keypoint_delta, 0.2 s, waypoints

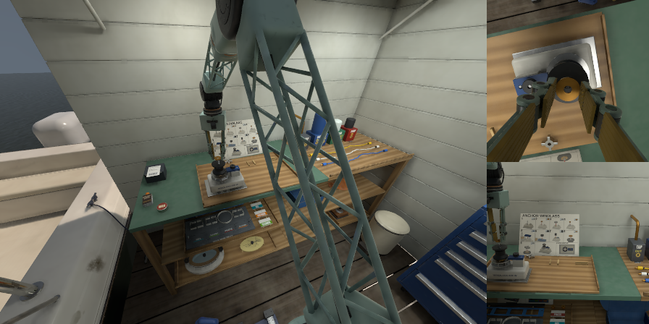R -147 474 791, 0 100 0, -100 0 1, 38. Base. Camera 722, 0 55 83, 100 0 0

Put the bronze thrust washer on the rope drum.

R500508500488501500512501500 B500500500
